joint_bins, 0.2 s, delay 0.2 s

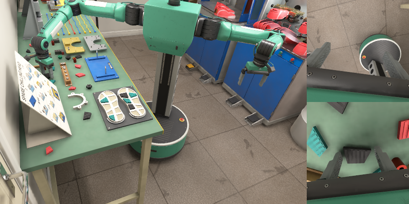R joints 94 86 -112 86 92 -72 16, 473 -668 878, 0 1 -100, -28 -96 -1, 68. L joints 104 103 -92 125 -86 101 -141, 346 526 1054, 0 0 -100, 29 -96 0, 110. Torso joints 646. Base. Camera 1475 225 1700, -76 -15 -63, -27 96 9

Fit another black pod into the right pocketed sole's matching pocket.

128 128 128 128 128 128 128 100 128 128 128 128 128 128 128 255 128 128 128 128
